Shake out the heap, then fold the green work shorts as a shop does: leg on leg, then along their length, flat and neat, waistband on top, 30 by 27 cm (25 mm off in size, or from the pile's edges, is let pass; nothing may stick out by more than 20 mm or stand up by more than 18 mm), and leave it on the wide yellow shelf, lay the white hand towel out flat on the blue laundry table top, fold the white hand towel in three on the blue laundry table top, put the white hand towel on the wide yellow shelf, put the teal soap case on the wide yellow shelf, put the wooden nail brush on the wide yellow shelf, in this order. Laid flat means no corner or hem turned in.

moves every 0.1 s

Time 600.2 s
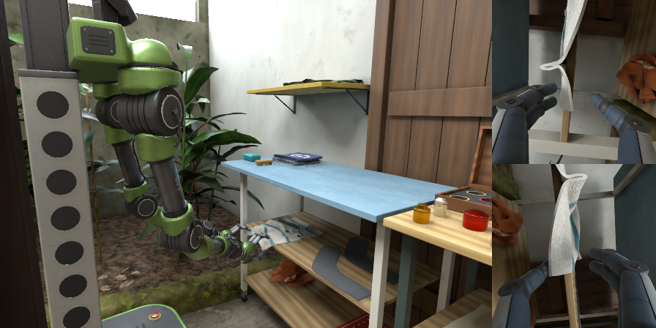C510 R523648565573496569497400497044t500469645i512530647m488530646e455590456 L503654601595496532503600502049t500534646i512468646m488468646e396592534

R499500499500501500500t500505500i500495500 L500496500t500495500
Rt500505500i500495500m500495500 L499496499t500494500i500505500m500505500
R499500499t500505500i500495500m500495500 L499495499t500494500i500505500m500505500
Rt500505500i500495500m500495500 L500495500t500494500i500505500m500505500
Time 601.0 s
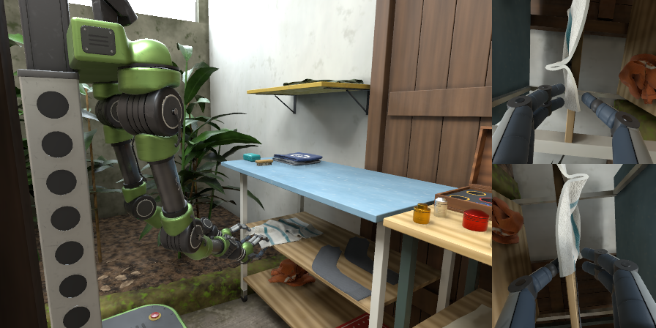C510 R522649564573496568497400498021t500481645i512518647m488518646e454590456 L503652601595496532503600502023t500519646i512479646m488479646e395593533

R499500499t500505500i500495500m500495500 L499496499t500494500i500505500m500505500
R499500499t500505500i500495500m500495500 L500496500t500494500i500505500m500505500
R499500499t500505500i500495500m500495500 L500496500t500494500i500505500m500505500
R499500499t500505500i500495500m500495500 L500496500t500494500i500505500m500505500
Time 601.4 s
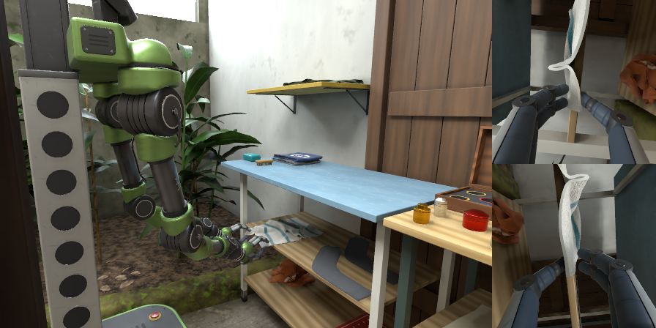C510 R522649564573496568497400498009t500486645i512513647m488513647e454590456 L503651601595496532503600502011t500513646i512485647m488485647e394593532

R499500498t500505500i500495500m500495500 L499495499t500494500i500505500m500505500
R499500498t500505500i500494500m500495500 L499495499500499500500t500494500i500505500m500505500
R499500499t500505500i500494500m500495500 L499495500t500494500i500505500m500505500
R499500499t500505500i500494500m500495500 L500496500t500494500i500505500m500505500
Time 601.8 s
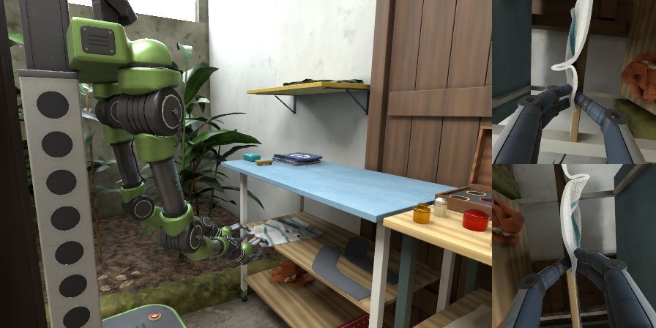C510 R522649564573496568497400498001t500491646i512508647m488509647e454590456 L502650601594497533503600501000t500507646i512489647m488489647e393593531

Rt500507499i500493499m500494499 Li500506500m500505500
Rt500502499i500493499m500493499 Lm500506500
Rm500492498 Lt500497498i500508499m500507499
Rt500510496i500492497m500492497 Li500509499m500508499
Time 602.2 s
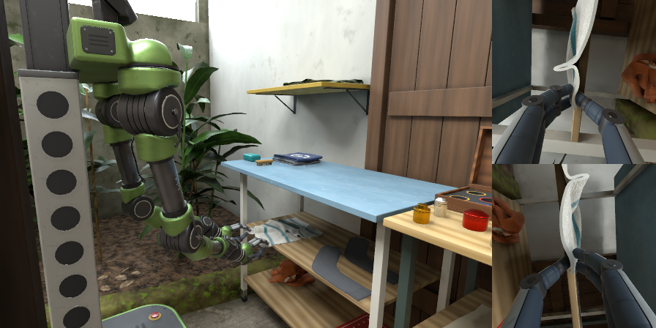C510 R522649564573496568497400498000t500489647i512506649m488507648e454590456 L503649601594497533503600501000t500506648i512491648m488492648e393593531

Rt500521490i500486492m500486493 Lt500491496i500507497m500507497
Rt500529484i500479488m500480489 Lt500481490i500513493m500513493
Rt500530482i500478487m500478487 Lt500472484i500519489m500519489
Rm500478488 Lt500470482i500522488m500522488
hold
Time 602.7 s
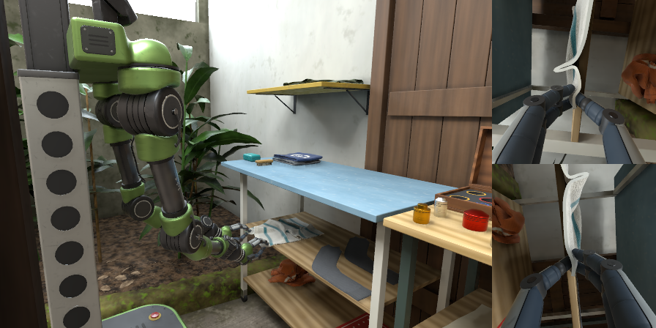C510 R522649564573496568497400498000t500492646i512504647m488506647e454590456 L503649601594497533503600501000t500505646i512493648m488494647e393593531

Rt500527484
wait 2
R496498494499501501500 L492497497
R493495488499503501500 L483494495499499501500
R487488479499504502500 L472488491499498502500
R483479474498505502500 L467480489499497503500
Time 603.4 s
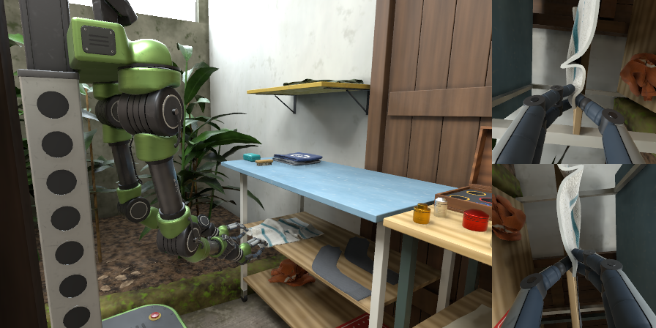C510 R520648560575498566498400499000t500492646i512504647m488506647e452591451 L498648600594498534502600501000t500505646i512493648m488494647e389594527

R480472472497505503500 L466473487499497504500
R480466473497504504500 L469467487498498505500
R482463477497503504500 L473463488498498505500
R484460479497502504500 L477460489498498504500
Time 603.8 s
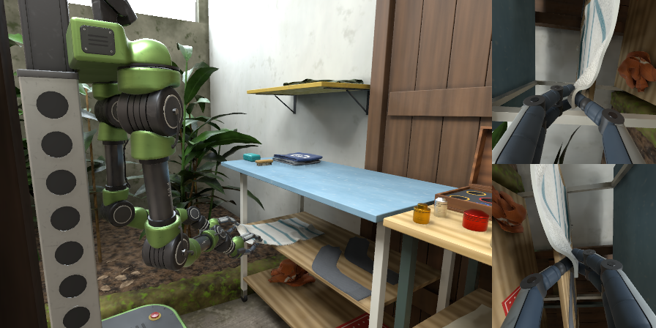C510 R514639552578503562503400502000t500492646i512504647m488506647e447594437 L488639596593503536497600499000t500505646i512493648m488494647e378594516

R485458482498502504500 L480459490498498504500
R486458483498502503500 L482459490499499503500
R488464486498501502500 L485464492499499503500
R490473489499501501500 L489472493
